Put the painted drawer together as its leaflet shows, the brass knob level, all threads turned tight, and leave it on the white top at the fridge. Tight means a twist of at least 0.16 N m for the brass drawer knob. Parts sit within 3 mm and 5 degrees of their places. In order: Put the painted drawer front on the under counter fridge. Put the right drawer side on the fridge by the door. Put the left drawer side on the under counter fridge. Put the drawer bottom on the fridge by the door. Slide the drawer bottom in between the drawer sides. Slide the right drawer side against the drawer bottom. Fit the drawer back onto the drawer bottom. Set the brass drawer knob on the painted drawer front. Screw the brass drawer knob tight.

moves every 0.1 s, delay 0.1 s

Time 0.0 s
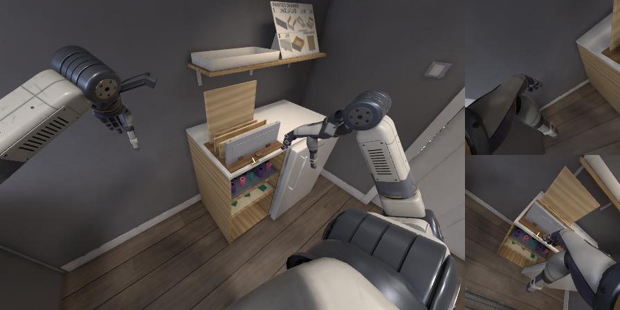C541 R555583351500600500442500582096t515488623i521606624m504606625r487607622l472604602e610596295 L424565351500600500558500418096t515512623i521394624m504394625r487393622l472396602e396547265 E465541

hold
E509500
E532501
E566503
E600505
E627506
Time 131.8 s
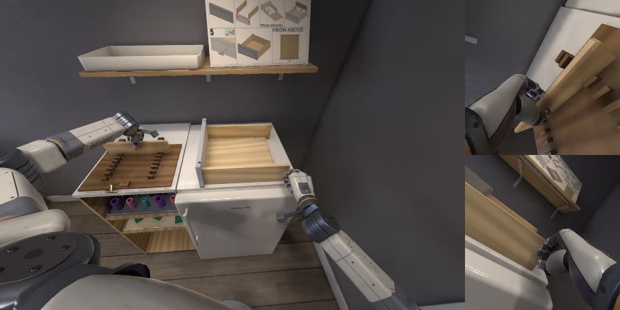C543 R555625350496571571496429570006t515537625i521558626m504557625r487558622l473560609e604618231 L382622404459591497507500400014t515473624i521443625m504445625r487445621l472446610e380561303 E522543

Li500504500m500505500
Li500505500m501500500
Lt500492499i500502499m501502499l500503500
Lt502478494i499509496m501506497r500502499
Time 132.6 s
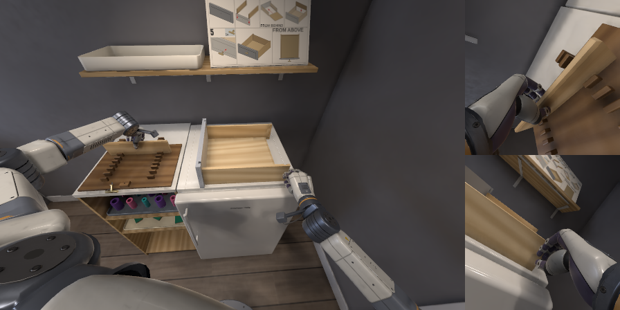C543 R555625350496571571496429570006t515537625i521558626m504557625r487558622l473560609e604618231 L381622404459591498507500400006t516468624i524447625m503447625r488447621l472450610e380561303 E522543

Lr500503499
Lt504465483
hold
L500498500l501502499
L502488499
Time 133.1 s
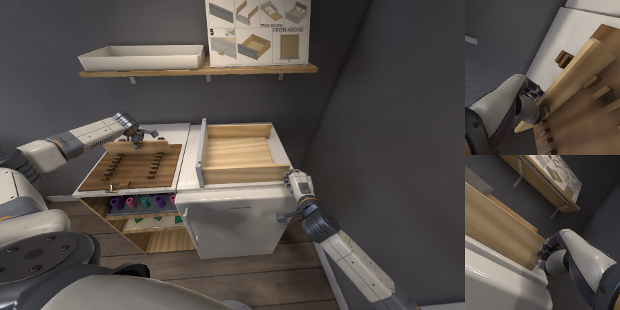C543 R555625350496571571496429570006t515537625i521558626m504557625r487558622l473560609e604618231 L382622404459591497507500400006t515468624i522447625m504447626r488447621l472451610e380561303 E522543

L504476498500501500500
L510466496500503500500
L517462494500504500500
L524459493500506500500
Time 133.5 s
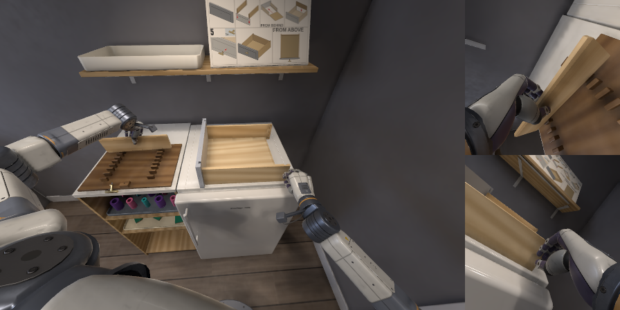C543 R555625350496571571496429570006t515537625i521558626m504557625r487558622l473560609e604618231 L385611403459591499503500400005t516467624i522446626m504448626r488448621l473452609e378558301 E522543

L529459492500508500500t503466484i497522489r500502499
L533461491500510500500
L536466491499511500500
L540473493499514500500e501495503
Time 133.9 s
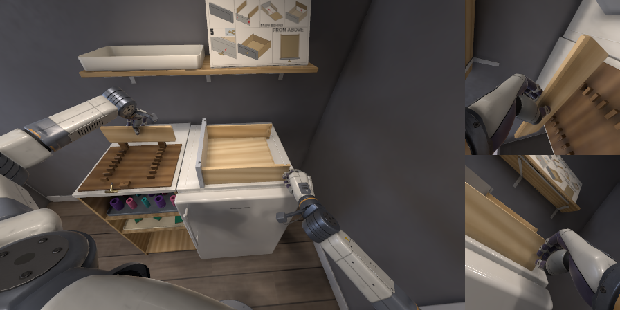C543 R555625350496571571496429570006t515537625i521558626m504557625r487558622l473560609e604618231 L398595399459591505490500401005t516467624i523446626m504448626r488448620l473452609e377556300 E522543

L541481495500516500500e502497504
L543488496500517500500e503498506
L544493496500518500500
L545494497500519500500
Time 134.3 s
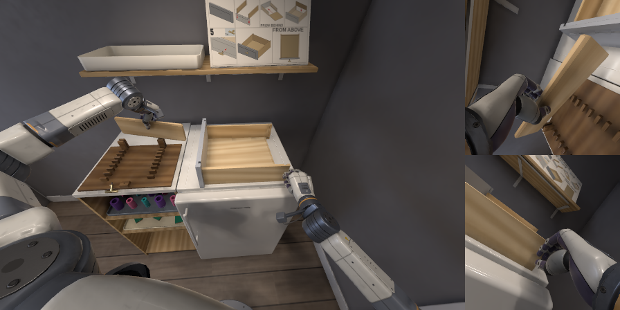C543 R555625350496571571496429570006t515537625i521558626m504557625r487558622l473560609e604618231 L416589398461591514467500406005t517467624i523446626m504448626r488449620l473452609e379555302 E522543

L546494497500520500500
L545494497500520499500
L544494497500519499500t501466484m501514492l501500500
L544494497500519500500
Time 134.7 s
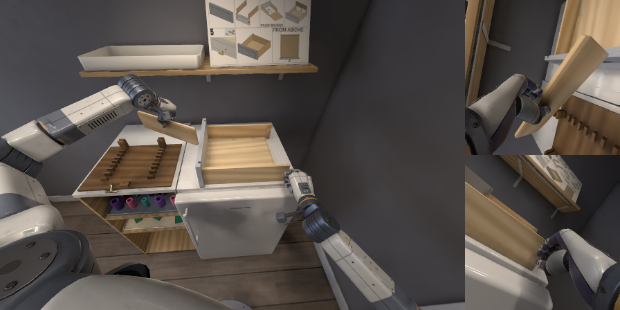C543 R555625350496571571496429571006t515537625i521558626m504557625r487558622l473560609e604618231 L434587397467591524442500419005t516467624i523446626m504448626r488449620l473452609e382556306 E522543

L545494497500519500500
L546495497499519500500
L546496498499518500500
L549497499500517500500
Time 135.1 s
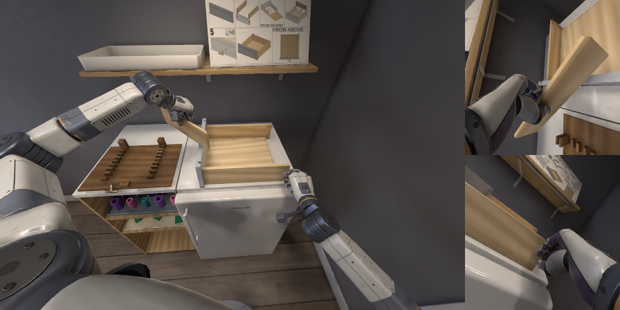C543 R555625350496571571496429571006t515537625i521558626m504557625r487558622l473560609e604618231 L453585397474591532422499437005t516468624i523446626m503448626r488449620l473452609e388558313 E522543

L551498501500516500500e524503523
L555499502499515500500e528501525
L556500503499514500500e533503526
L558501503499514501500
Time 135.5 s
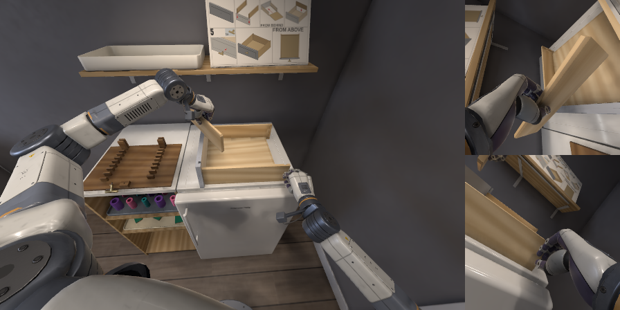C543 R555625350496571571496429571006t515537625i521558626m504557625r487558622l473560609e604618231 L476585397481591536411499455005t516467624i523446626m503448626r488449620l473452609e399560323 E522543

L557501504500514501500
L558502503500514501500i497523488m503515491
L558501503500514500500
L557501503499514500500
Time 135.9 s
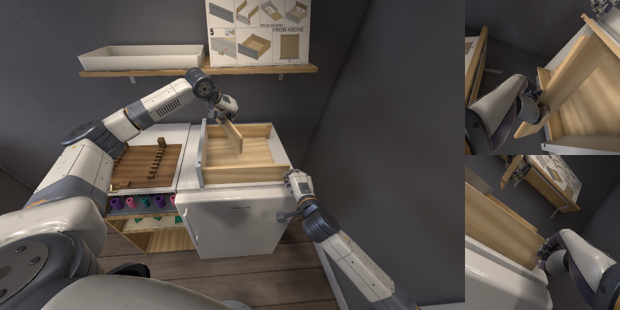C543 R555625350496571571496429571006t515537625i521558626m504557625r487558622l473560609e604618231 L499586399487591538404497474005t516467623i521446626m502448625r488449620l474452609e417562333 E522543

L556501504499514500500
L557501503499514501500e549496514
L557501503500513501500t501466485i499523489l499500500e550494511
L555501503500512501500
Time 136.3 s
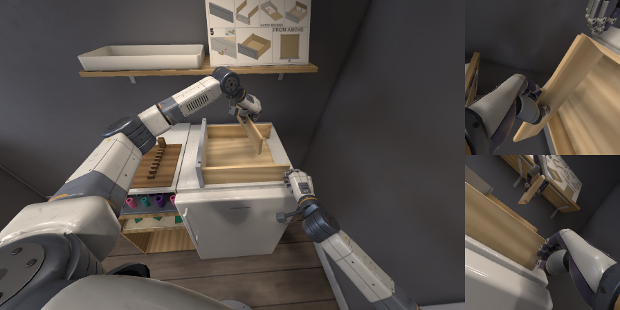C543 R555625350496571571496429571006t515537625i521558626m504557625r487558622l473560609e604618231 L523587401493592539400496493005t516467624i520446626m502448625r488449620l473452609e437560339 E522543

L552503502500511500500
L544506501500509500500
L538508500500507500500
L530510500
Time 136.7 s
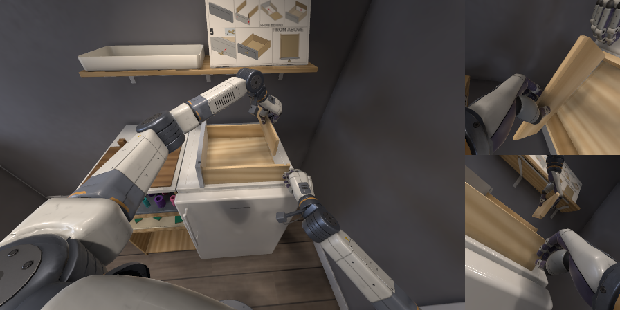C543 R555625350496571571496429571006t515537625i521558626m504557625r487558622l473560609e604618231 L542589401498592539400495507005t516468624i521446626m502448625r488449620l473452609e456560340 E522543

L525511499t500466484i498523488m503515491
L520511498
L516510498
L512507499m500513492
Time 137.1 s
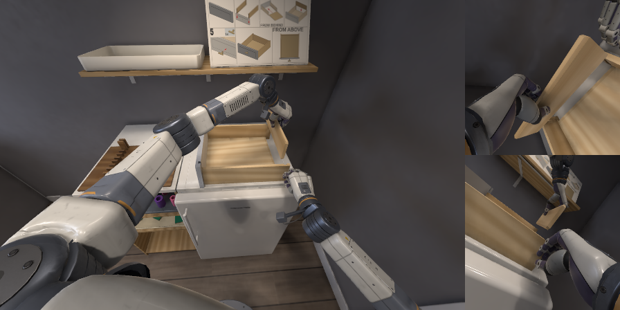C543 R555625350496571571496429571006t515537625i521558626m504557625r487558622l473560609e604618231 L551594401498592539400495507005t515468624i521446626m505448626r488449620l473452609e464561338 E522543

L507505499
L504502499m498512494
Li498521489m496511495
Lm498512494l501501500
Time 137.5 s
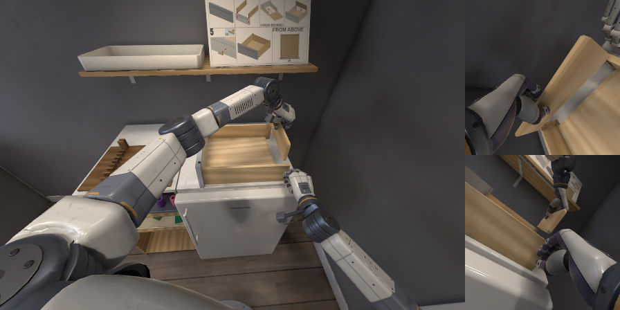C543 R555625350496571571496429570006t515537625i521558626m504557625r487558622l473560609e604618231 L553596401498592539400495507006t514468624i521447625m503448626r488448620l472452609e467562338 E522543

Lm502515491
hold
Lt506466485m500515492l501501499
Lm501514492
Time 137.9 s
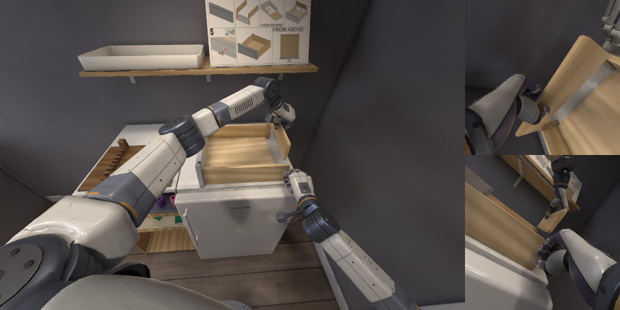C543 R555625350496571571496429570006t515537625i521558626m504557625r487558622l473560609e604618231 L553596401498592539400495507006t515468624i522447625m504448626r488448620l473452609e466562338 E522543

hold
hold
Lt503466485
Lt502466485r500501500
hold
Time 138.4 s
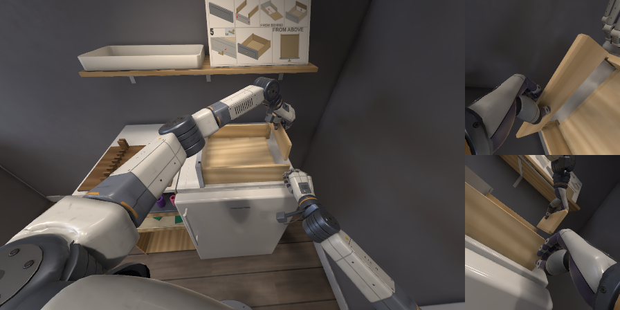C543 R555625350496571571496429571006t515537625i521558626m504557625r487558622l473560609e604618231 L553596401498592539400495507006t516468624i522447625m506448626r488449620l473453608e466562338 E522543

hold
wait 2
L500501500501500500500
L501503500503499500500
L501505500503498500500
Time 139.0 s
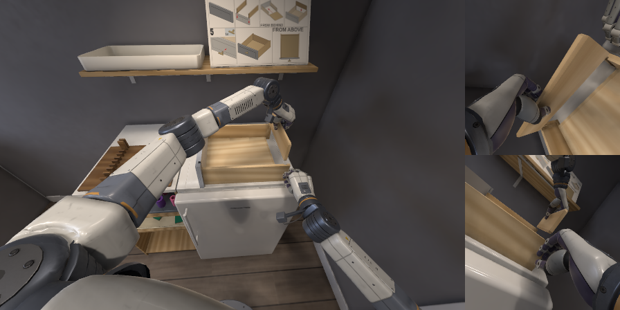C543 R555625350496571571496429570006t515537625i521558626m504557625r487558622l473560609e604618231 L553596401498591540400495507006t516468624i522447625m506448626r488449621l473453608e466562338 E522543

L502504499503498500500
L501503500
L501501500502499499500
hold
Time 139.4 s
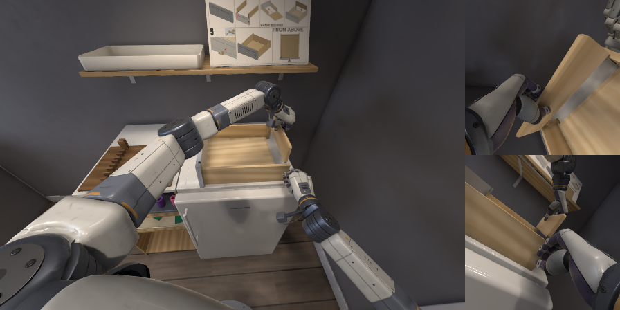C543 R555625350496571571496429571006t515537625i521558626m504557625r487558622l473560609e604618231 L554598401497590543400495504006t516468624i522447625m506448626r488449621l473453608e465563338 E522543

L500500499500500500500
hold
hold
hold
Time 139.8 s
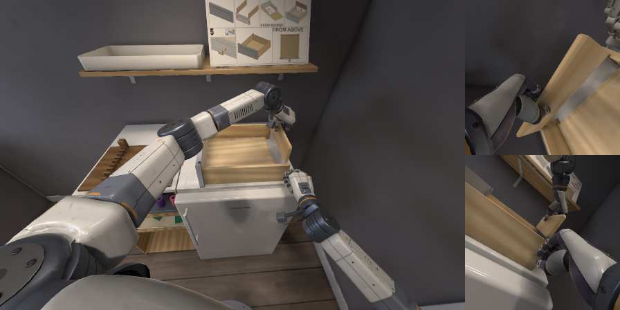C543 R555625350496571571496429571006t515537625i521558626m504557625r487558622l473560609e604618231 L554598401497590543400495504006t516468624i522447625m506448626r488449621l473453608e465564338 E522543

L500500499
L500501499
L500503499
L500504500
L500504500
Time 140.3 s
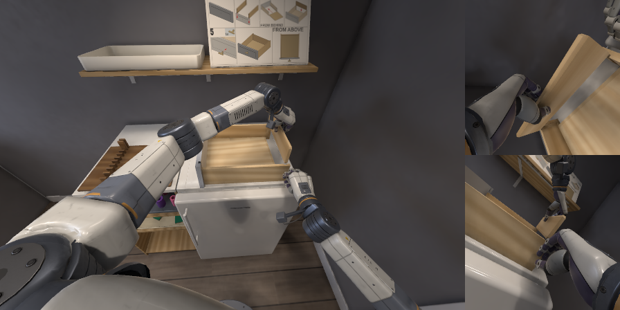C543 R555625350496571571496429570006t515537625i521558626m504557625r487558622l473560609e604618231 L554599401497590543400495504006t516468624i522447625m506448626r488449621l473453608e465564338 E522543

L500504500
L500504499
L500504499
L500503500
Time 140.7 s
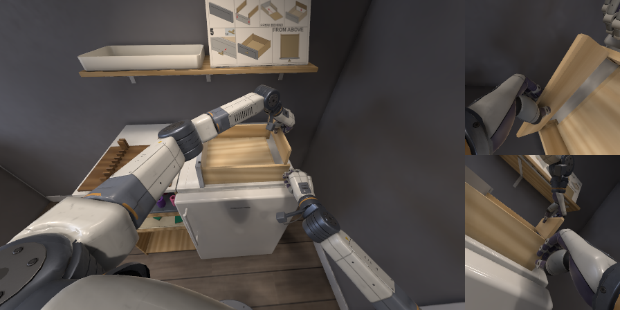C543 R555625350496571571496429571006t515537625i521558626m504557625r487558622l473560609e604618231 L554601401497590543400495504006t516468624i522447625m506448626r488449621l473453608e465565338 E522543

L500503500
L500503499
L500502499
hold
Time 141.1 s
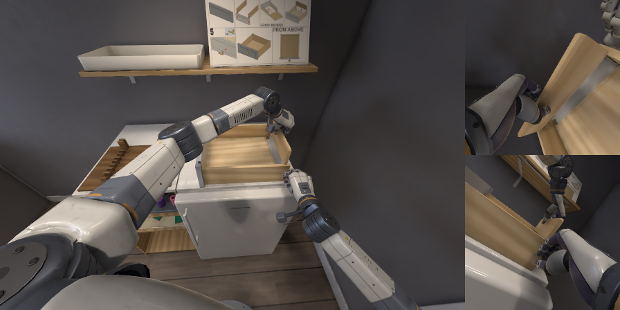C543 R555625350496571571496429571006t515537625i521558626m504557625r487558622l473560609e604618231 L554603401497590543400495504006t516468624i522447625m506448626r488449621l473453608e465566338 E522543

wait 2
L500496499
L500492499e498493501
L500489500
L500489500
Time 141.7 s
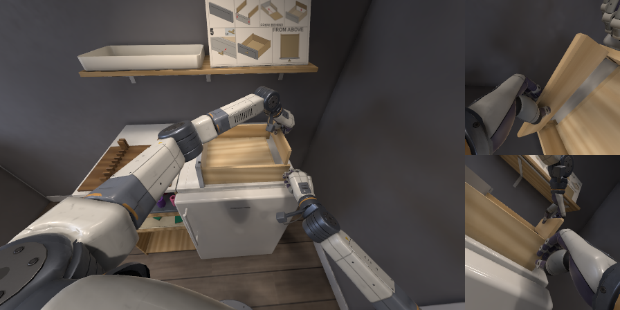C543 R555625350496571571496429571006t515537625i521558626m504557625r487558622l473560609e604618231 L554601401498590543400495504006t516468624i522447625m506448626r488449621l473453608e465564338 E522543

L500491500
L500492500
L500493500
L500495499
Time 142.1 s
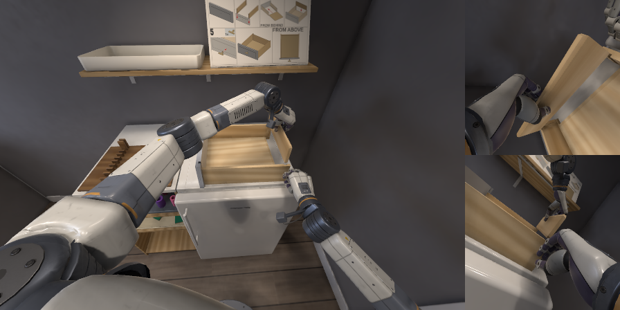C543 R555625350496571571496429571006t515537625i521558626m504557625r487558622l473560609e604618231 L554598401498590543400495504006t516468624i522447625m506448626r488449621l473453608e465563338 E522543

hold
hold
hold
L500501500
L500502500501499500500
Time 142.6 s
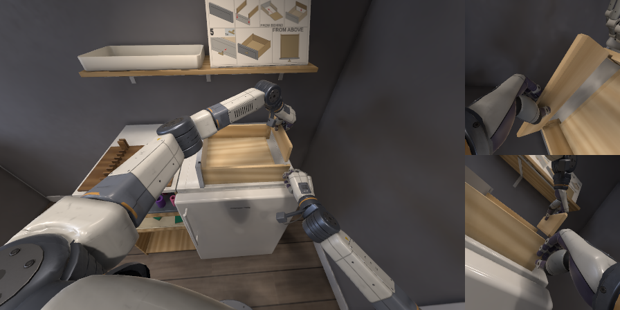C543 R555625350496571571496429571006t515537625i521558626m504557625r487558622l473560609e604618231 L554597401497590543400495504006t516468624i522447625m506448626r488449621l473453608e465562338 E522543

L500503500
hold
hold
hold
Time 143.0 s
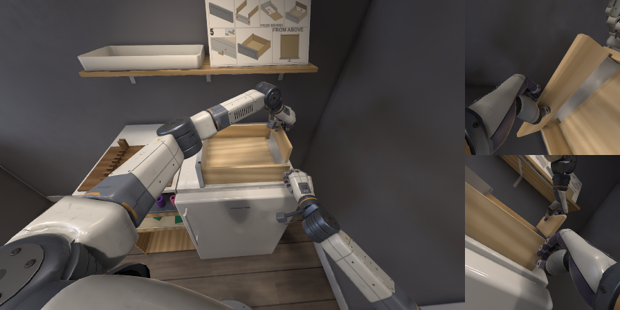C543 R555625350496571571496429571006t515537625i521558626m504557625r487558622l473560609e604618231 L554598401497590544400495503006t516468624i522447625m506448626r488449621l473453608e465563338 E522543

L500501499
L500502500
L500503500
L500503500
L500504500
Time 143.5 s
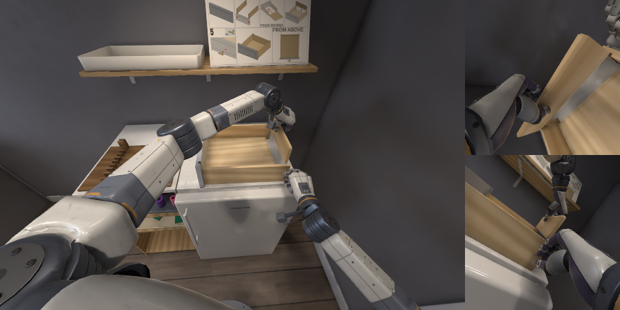C543 R555625350496571571496429571006t515537625i521558626m504557625r487558622l473560609e604618231 L554599401497590544400495503006t516468624i522447625m506448626r488449621l473453608e465564338 E522543

L500504500
L500504500
L500504499
L500505499
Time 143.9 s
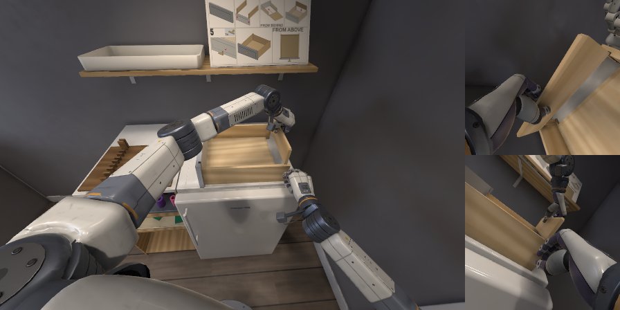C543 R555625350496571571496429571006t515537625i521558626m504557625r487558622l473560609e604618231 L554601401497590544400495503006t516468624i522447625m506448626r488449621l473453608e465565338 E522543

L500504499
L500503500
L500502500
hold
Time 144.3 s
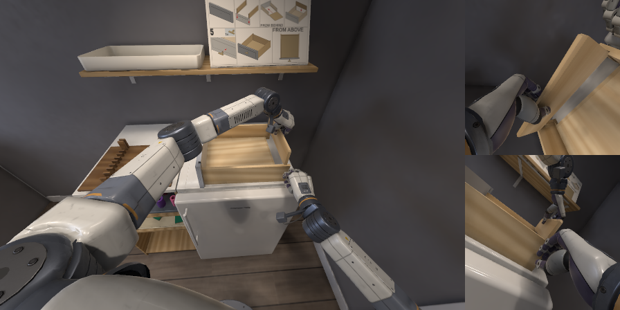C543 R555625350496571571496429571006t515537625i521558626m504557625r487558622l473560609e604618231 L554603401497590544400495503006t516468624i522447625m506448626r488449621l473453608e465566338 E522543

hold
hold
R499500502 L500509500
R499500504 L500520500
R499501506 L500527499
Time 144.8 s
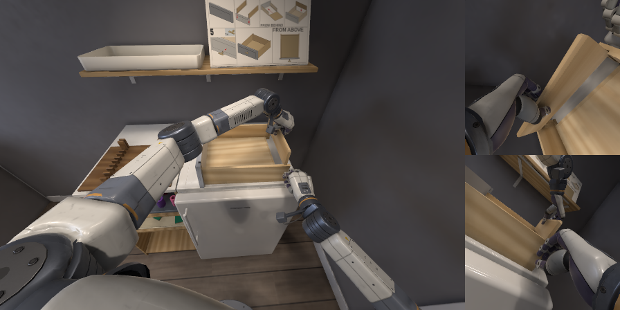C543 R555625351496571571496429570006t515537625i521558626m504557625r487558622l473560609e604618232 L554605401497590544400495503006t516468624i522447625m506448626r488449621l473453608e465568338 E522543

R500501507 L500526500
R500500506 L500525500
R499499505 L499523499
R499500505 L500517499
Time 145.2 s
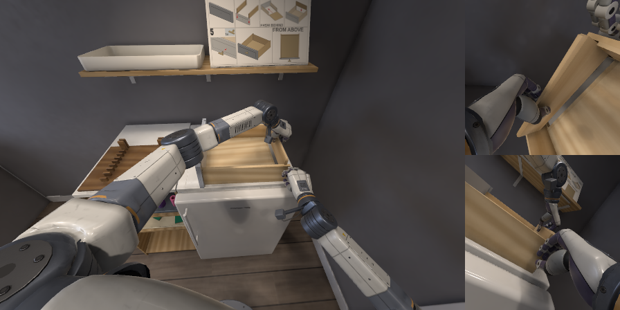C543 R554625353496571571496429571006t515537625i521558626m504557625r487558622l473560609e603618233 L554616401497590544400495503006t516468624i522447625m506448626r488449621l473453608e465573336 E522543

R499500505 L499512500
R500500504 L500506501
R500500503 L500503500
R500500502m500501500
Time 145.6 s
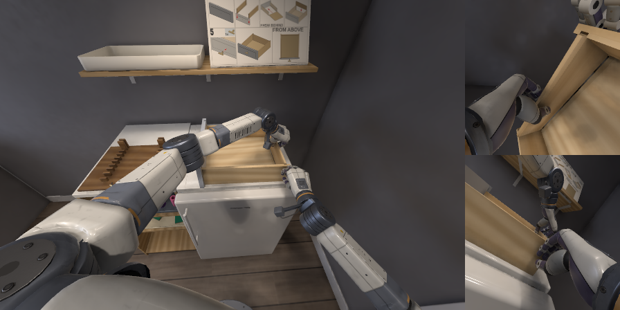C543 R554625355496571571496429571006t515537625i521558626m504556625r487558622l473560609e602618235 L554621401497590544400495503006t516468624i522447625m506448626r488449621l473453608e466575335 E522543

R500500502
R500500502 L500500500
L500500500
R500500501m500503501
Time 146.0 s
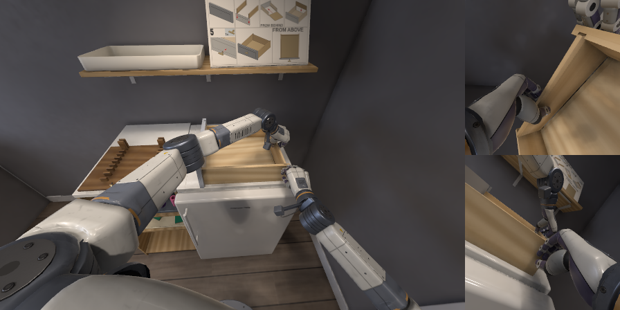C543 R554625356496571571496429570005t515537625i521558626m504556625r487558622l473560609e602618235 L554621401497590544400495503006t516468624i522447625m506448626r488449621l473453608e466575335 E522543

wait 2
L500501499
Rm500504502 L500502499
hold
L500501499
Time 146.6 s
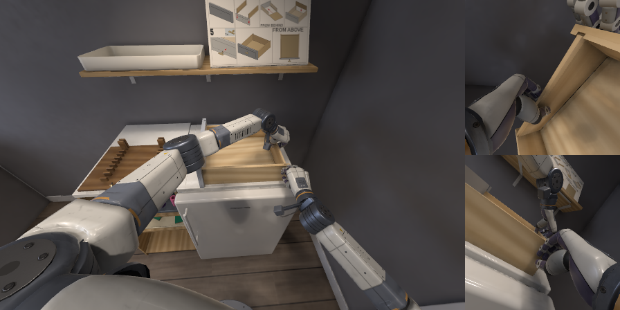C543 R554625356496571571496429570006t515537625i521558626m504556625r487558622l473560609e602618235 L554622401497590544400495503006t516468624i522447625m506448626r488449621l473453608e466575335 E522543

Rm500504502
Rm500505501
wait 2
L500502500t502482494i499511495m499507496r500501500
Lt501500500i500501500m500501500r500501500
Rm500505502 Lt500502500i500498500m500498500r500498500l500498500
Rm500505502 Lt500504500i500496500m501496500r500496500l500495500
Lt500508499i501484501m501487500r500485500l499489501
